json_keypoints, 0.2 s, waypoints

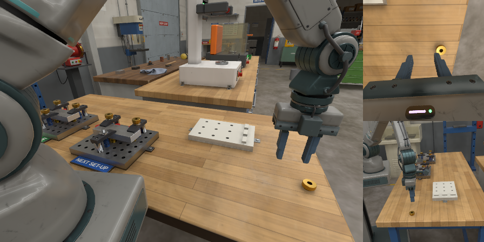R 297 -447 82, 0 0 -100, -18 -98 0, 44. Base. Camera -71 -238 342, 89 13 -44, 13 -99 -3
{"arm": {"points": [296.3, -447.0, 202.0, 302.3, -415.5, 82.1, 290.9, -478.3, 82.0]}, "base": [0.0, 0.0, 0.000]}

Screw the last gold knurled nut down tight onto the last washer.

{"arm": {"points": [281.8, -485.0, 174.9, 287.0, -454.1, 54.7, 275.9, -516.9, 55.0]}, "base": [0.0, 0.1, 0.000]}
